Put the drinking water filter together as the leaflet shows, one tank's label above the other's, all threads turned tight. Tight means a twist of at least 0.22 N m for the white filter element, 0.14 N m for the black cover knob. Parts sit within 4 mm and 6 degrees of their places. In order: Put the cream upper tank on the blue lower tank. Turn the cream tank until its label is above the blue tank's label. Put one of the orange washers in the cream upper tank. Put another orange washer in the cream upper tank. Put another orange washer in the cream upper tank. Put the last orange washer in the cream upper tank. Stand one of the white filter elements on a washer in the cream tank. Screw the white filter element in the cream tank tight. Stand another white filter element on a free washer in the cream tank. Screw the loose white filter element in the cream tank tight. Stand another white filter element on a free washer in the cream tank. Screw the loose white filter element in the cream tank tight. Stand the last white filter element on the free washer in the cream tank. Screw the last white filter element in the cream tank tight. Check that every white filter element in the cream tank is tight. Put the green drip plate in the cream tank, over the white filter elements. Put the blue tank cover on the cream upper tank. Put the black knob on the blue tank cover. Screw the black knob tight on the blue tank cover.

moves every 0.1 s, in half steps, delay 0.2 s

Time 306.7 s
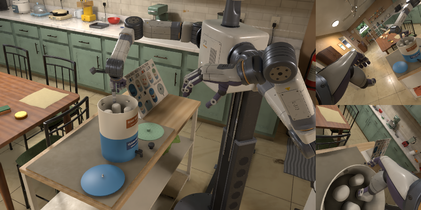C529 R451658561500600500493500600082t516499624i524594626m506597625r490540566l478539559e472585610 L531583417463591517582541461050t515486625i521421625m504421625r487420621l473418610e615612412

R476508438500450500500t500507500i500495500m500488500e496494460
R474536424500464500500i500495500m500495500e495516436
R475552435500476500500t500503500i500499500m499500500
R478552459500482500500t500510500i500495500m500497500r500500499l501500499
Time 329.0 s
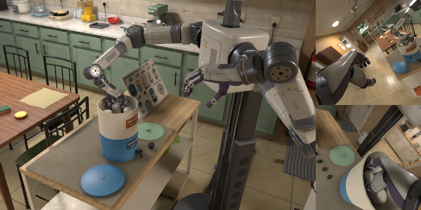C529 R451675562500600501600500498037t509519624i525569625m507573625r490543556l478542551e474598615 L531583417463591517582541461050t515486625i521421625m504421625r487420621l473418610e615612412

Rt513529493
R499508497500508500500
R499508497500516500500
R499506497500516500500t514529492
hold
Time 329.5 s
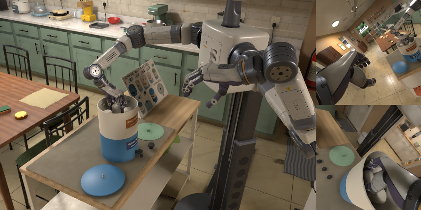C529 R452675562500600501600500495037t510519624i525570625m507573625r490543556l478542551e474598616 L531583417463591517582541461050t515486625i521421625m504421625r487420621l473418610e615612412

R499508497500506500500
Rt515529492i496487497
hold
R498506499t513523495i497490498m499488497
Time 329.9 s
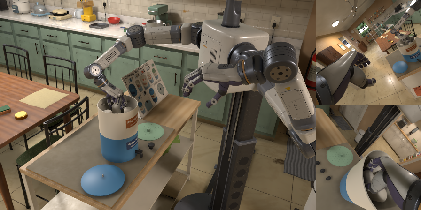C529 R452675562500600500600500491037t510519624i525570625m507573625r490543556l478542551e475598616 L531583417463591517582541461050t515486625i521421625m504421625r487420621l473418610e615612412

Rt504508499i499496499m500496499
Rt499499500i501500500m500501500
Rt499497500i501503500m500503500
R498506499t500495500i500504500m500505500
Rt503494500i499509500m500508500r500500503l500498504
Rt504496500i498507500m500504500r500499504l500499503
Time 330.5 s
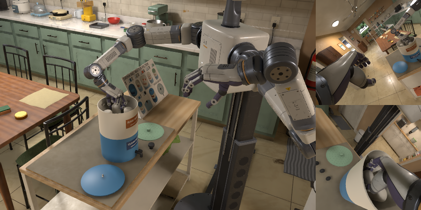C529 R452675561500600500599500490041t510517624i526572625m507575625r490543556l478542551e475598616 L531583417463591517582541461050t515486625i521421625m504421625r487420621l473418610e615612412

Rt504499500i499504500r500498507l501498506
R502496501t502501500m499499500r500499504
R500480500t501501500r500501503l500500503
R500460500r500500502l500500502
